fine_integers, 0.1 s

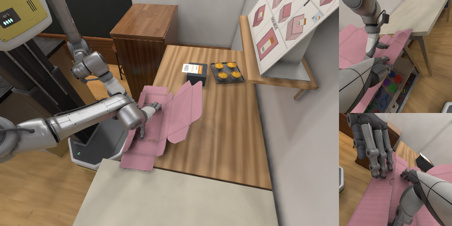R 578 -70 814, 2 0 -100, 9 100 0, 104, tips 6 -40 114, 25 142 111, 5 144 112, -11 143 109. L 401 -21 852, -12 6 -99, -92 38 13, 39, tips 30 -105 101, 29 -155 104, 7 -164 113, -20 -159 102. Base. Camera 812 -436 1478, -18 55 -81, 96 27 -3
57766,-6980,81430,1431,31202,-39,10370,569,-3962,11428,2492,14241,11118,482,14364,11202,-1148,14347,10864,40124,-2058,85198,17068,-25546,-1709,3867,3040,-10450,10127,2868,-15484,10433,684,-16390,11250,-2007,-15862,10232,0,0,0

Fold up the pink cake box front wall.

57443,-7239,80170,1428,31341,-197,10370,568,-3764,11627,2472,14228,11226,751,13562,11705,-1146,14357,10858,38142,-1401,84400,16365,-26701,-427,3981,3012,-10468,10124,2929,-15446,10486,84,-16790,10850,-1955,-15684,10453,14,-6,-2
